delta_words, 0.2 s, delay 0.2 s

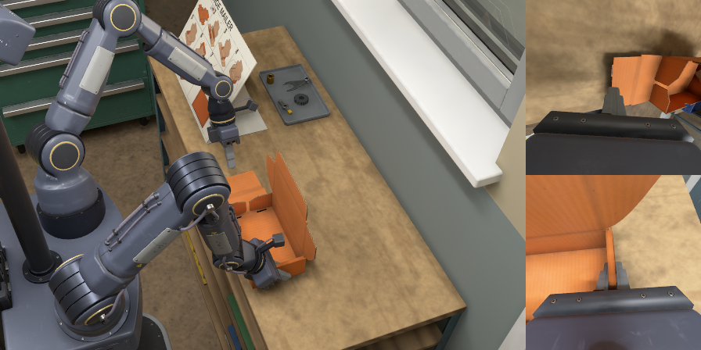R 90 1347 878, 59 77 24, 34 3 -94, 9. L -47 1319 1209, 17 91 -37, 30 -40 -86, 0. Base. Camera 2210, 2 75 66, 100 -3 0

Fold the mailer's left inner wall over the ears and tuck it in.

R right 4 near 21 tipaway 1 close 9 L right 5 down 52 near 18 tipnear 6 tipright 1 open 1 B500500500
